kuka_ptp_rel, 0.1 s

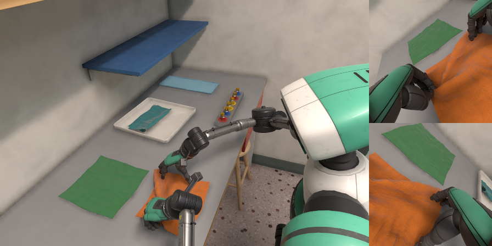R joints 74 41 -65 110 42 -84 59, 557 -103 19, -8 1 -100, 100 2 -8, 96, tips 15 -9 124, 21 102 125, 4 107 125, -13 103 122, -28 102 103. L joints 70 50 -64 125 38 -78 67, 514 90 36, 4 -11 -99, -100 8 -5, 0, tips 15 -52 119, 22 -59 125, 4 -56 125, -12 -52 122, -28 -54 109. Torso joints 151. Base. Camera 213 526 760, 35 -75 -56, -92 -40 -5

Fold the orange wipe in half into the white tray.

R: PTP_REL {A1 0.13, A2 0.07, A3 -0.12, A4 0.59, A5 -0.69, A6 -0.26, A7 0.32}
R: GRIP(95.6)
R: SET_index({index_x 0.0, index_y 1.5, index_z 0.1})
R: SET_middle({middle_x 0.9, middle_y -1.0, middle_z 1.0})
L: PTP_REL {A1 0.00, A2 0.04, A3 0.01, A4 0.11, A5 -0.02, A6 -0.04, A7 0.05}
